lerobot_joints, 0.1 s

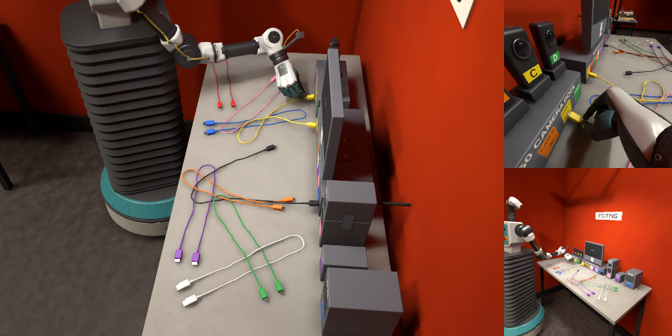R joints 27 1 64 -47 -78 127, 569 -373 34, 53 -19 -83, -35 -94 0, 0, tips 15 39 123, 17 53 124, 6 43 74, -10 40 66, -21 39 59. Torso joints 366. Base. Camera 16 -1612 1089, 19 65 -73, 96 -28 0
{"j1.pos": 27.3, "j2.pos": 0.9, "j3.pos": 64.4, "j4.pos": -46.6, "j5.pos": -77.6, "j6.pos": 127.2, "grip.pos": 0, "thumb_x.pos": 15.2, "thumb_y.pos": 38.8, "thumb_z.pos": 123.3, "index_x.pos": 16.5, "index_y.pos": 53.4, "index_z.pos": 124.2, "middle_x.pos": 6.1, "middle_y.pos": 43.4, "middle_z.pos": 73.6, "ring_x.pos": -9.5, "ring_y.pos": 40.2, "ring_z.pos": 65.5, "little_x.pos": -21.0, "little_y.pos": 39.2, "little_z.pos": 59.0, "t1.pos": 366.2, "forward.pos": 0.0, "left.pos": 0.0, "turn_left.pos": 0.0}

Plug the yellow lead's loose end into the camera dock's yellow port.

{"j1.pos": 28.0, "j2.pos": 1.0, "j3.pos": 63.2, "j4.pos": -46.4, "j5.pos": -77.6, "j6.pos": 128.5, "grip.pos": 0, "thumb_x.pos": 17.2, "thumb_y.pos": 53.8, "thumb_z.pos": 117.3, "index_x.pos": 19.5, "index_y.pos": 38.4, "index_z.pos": 117.2, "middle_x.pos": 6.1, "middle_y.pos": 43.4, "middle_z.pos": 70.6, "ring_x.pos": -9.5, "ring_y.pos": 40.2, "ring_z.pos": 62.6, "little_x.pos": -21.0, "little_y.pos": 39.2, "little_z.pos": 57.1, "t1.pos": 366.3, "forward.pos": 0.1, "left.pos": 0.0, "turn_left.pos": 0.0}
